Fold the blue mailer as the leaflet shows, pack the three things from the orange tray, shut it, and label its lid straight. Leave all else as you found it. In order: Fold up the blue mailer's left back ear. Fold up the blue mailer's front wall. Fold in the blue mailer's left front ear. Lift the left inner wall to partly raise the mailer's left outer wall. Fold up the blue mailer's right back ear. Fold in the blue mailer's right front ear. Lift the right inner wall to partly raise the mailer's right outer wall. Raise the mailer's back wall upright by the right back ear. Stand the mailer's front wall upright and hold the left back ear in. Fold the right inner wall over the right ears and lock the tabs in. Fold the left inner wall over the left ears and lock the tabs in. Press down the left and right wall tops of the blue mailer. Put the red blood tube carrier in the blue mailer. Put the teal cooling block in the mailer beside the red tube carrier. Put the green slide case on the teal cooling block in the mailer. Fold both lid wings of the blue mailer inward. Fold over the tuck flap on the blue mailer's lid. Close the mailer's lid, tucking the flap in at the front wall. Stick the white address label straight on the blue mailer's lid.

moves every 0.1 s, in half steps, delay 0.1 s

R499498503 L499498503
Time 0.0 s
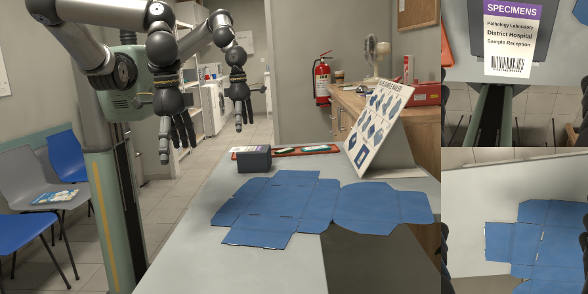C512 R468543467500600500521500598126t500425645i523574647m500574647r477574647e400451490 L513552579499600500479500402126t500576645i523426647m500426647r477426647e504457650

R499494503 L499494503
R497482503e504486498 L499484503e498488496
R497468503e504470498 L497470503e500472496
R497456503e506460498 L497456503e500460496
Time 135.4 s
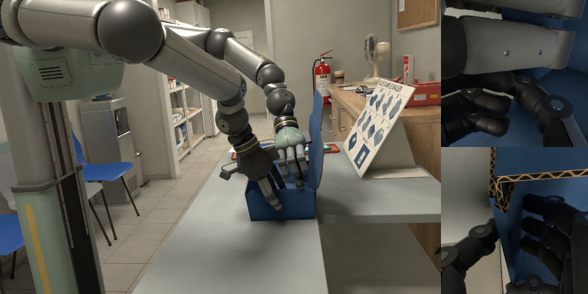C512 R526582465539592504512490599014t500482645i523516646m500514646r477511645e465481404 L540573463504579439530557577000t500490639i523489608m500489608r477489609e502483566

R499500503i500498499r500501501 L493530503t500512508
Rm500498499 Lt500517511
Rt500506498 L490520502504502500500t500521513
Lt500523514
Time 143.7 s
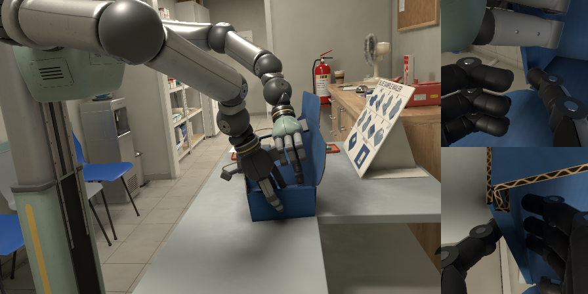C512 R527582465539592505511490599016t500483645i523516646m500516646r477517647e465481404 L539566468506580440527556578019t500525653i523489608m500489608r477489609e503478573

L492464516t500476494
L495486504t500474493
hold
Rm500499500r500498499 Lt500490496
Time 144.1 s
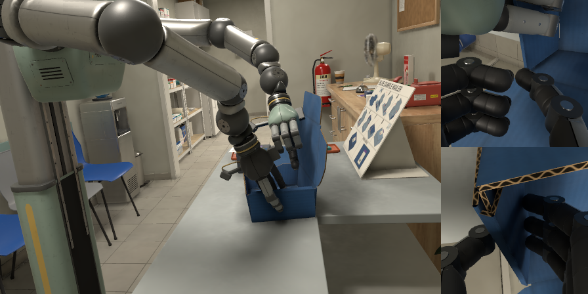C512 R527582465539592504512490599017t500482645i523516646m500516646r477517647e465481404 L538559471506580440527556578001t500507648i523489608m500489608r477489609e504473578

Rt500501499
Ri500499500m500500501r500499500
Ri500495500
Rt500501500
Rt500503499i500499500m500498499
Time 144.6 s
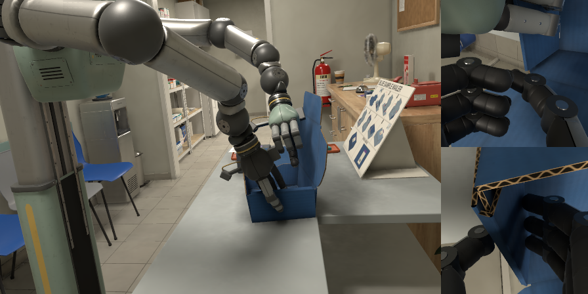C512 R527582465539592505512490599018t500481645i523515647m500517647r477517647e465481404 L538559471506580440527556578000t500501645i523489608m500489608r477489609e504473578

Rt500509497i500498499m500495498r500496499
Rt500514495i500495498m500492497r500493498
Rt500515494i500494497m500492497r500493497
Ri500493497m500492497r500492497
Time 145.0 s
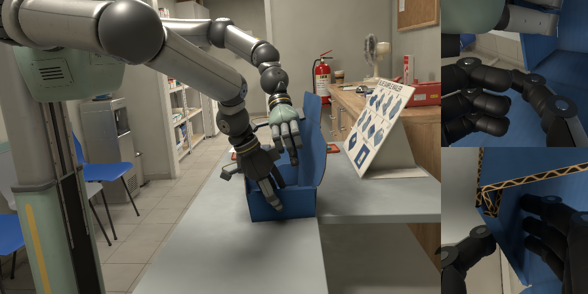C512 R527582465539592505512490599012t500485644i523513646m500514646r477515647e465481404 L538560471506580440527556578000t500501645i523489608m500489608r477489609e504473578

Rm500493498r500491497 L498500501
Rt500508497m500493498 L500508496496502500500
Ri500496499 L502516488492504501500
L502520484492504501500
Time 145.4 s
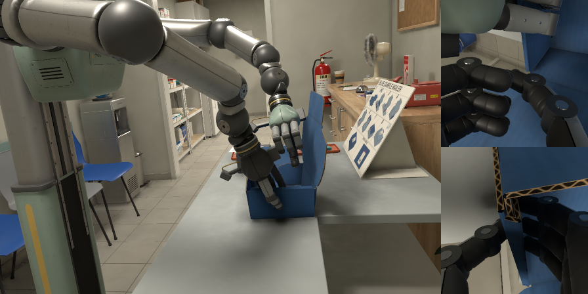C512 R527582465539592505511490599005t500489643i523510645m500511645r477513646e465481404 L538560470505579439528557577000t500501645i523489608m500489608r477489609e503474578

Ri500496499 L502520484492502501500
L502520484490502502500
L503518486490504502500
L501512491
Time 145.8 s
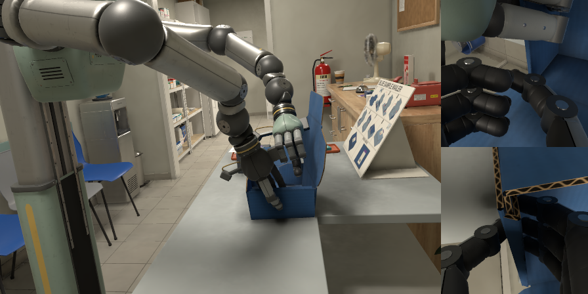C512 R527582465539592504511490599005t500489643i523510645m500511646r477512646e465481404 L539565467502575434528563573000t500501645i523489608m500489608r477489609e503480575

hold
hold
hold
hold
hold
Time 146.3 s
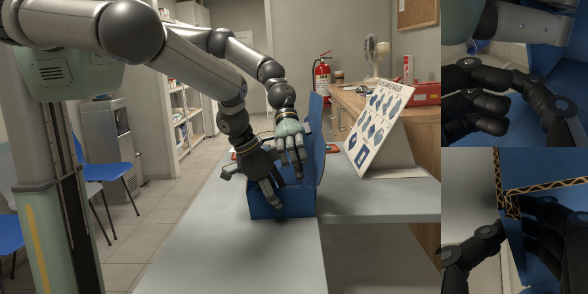C512 R527582465539592504511490599005t500489643i523510645m500511646r477512646e465481404 L540567465501574432529564571000t500501645i523489608m500489608r477489609e502482574

R496496502e504494505 L496496502
R495496504
hold
hold
R498498501
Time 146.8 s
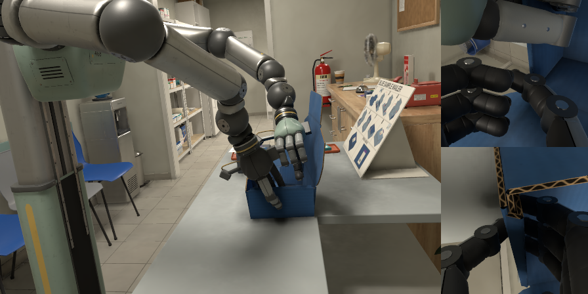C512 R526582465539592504512490599005t500489643i523510645m500511646r477512646e466480404 L539566465501574432529564571000t500501645i523489608m500489608r477489609e502481574

L498500501
L500508500
L499518498
L497522499
L498520501
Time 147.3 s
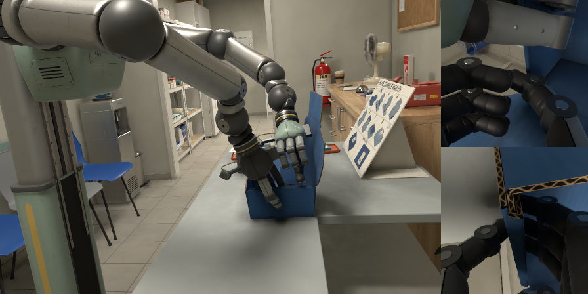C512 R526582465539592504512490599005t500489643i523510645m500511646r477512646e466480404 L540569465501574432529564571000t500501645i523489608m500489608r477489609e502483573

L499516503
L496516506
L495520504
Rt500509497i500495498m500493498r500493497 L497524503t500505503
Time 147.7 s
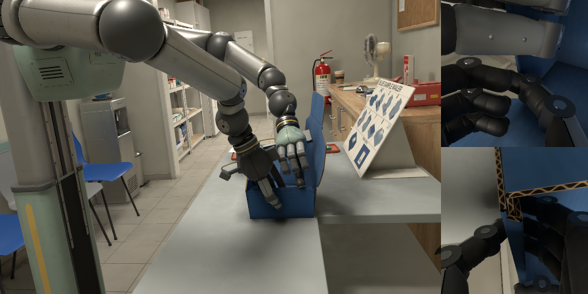C512 R526582465539592504512490599005t500488643i523510645m500511646r477512646e466480404 L540572465502573432529565571000t500496643i523489608m500489608r477489609e502485572

L495526504t500507504
L495526504t500508505
L494524502t500515508
Rt500511496i500494498r500494498 Lt500519510
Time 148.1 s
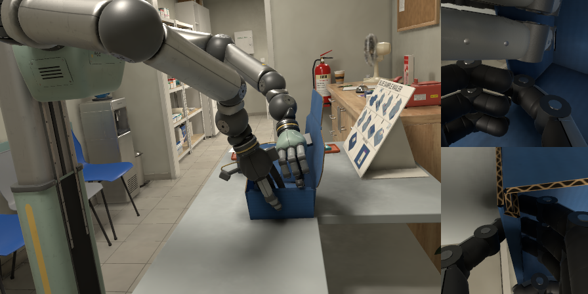C512 R526582465539592504512490599005t500488644i523510645m500510646r477511645e466480404 L540574465502573432529565570000t500487637i523489608m500489608r477489609e501487572

Lt500522511
Lt500524512
Rt500509497i500495498m500495498r500496499 Lt500525513
Rt500503499i500498499m500498499r500498499 Lt500526513
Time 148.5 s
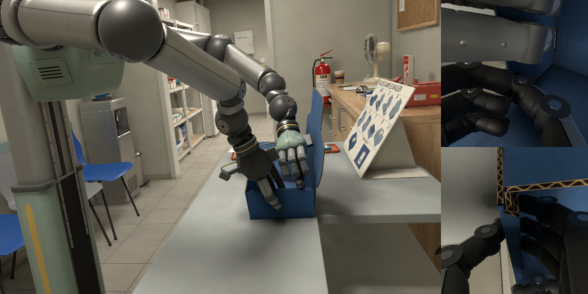C512 R526582465539592504512490599005t500488644i523510646m500510646r477510645e466480404 L540574465502573431529565570000t500488637i523489608m500489608r477489609e501487571

R500496500t500499500i500501500m500501500r500500499 Lt500528513
Rr500501500 Lt500530514
Rt500500499i500501500m500501500 Lt500531514
Rt500500499i500501500m500501500r500501500 Lt500529513
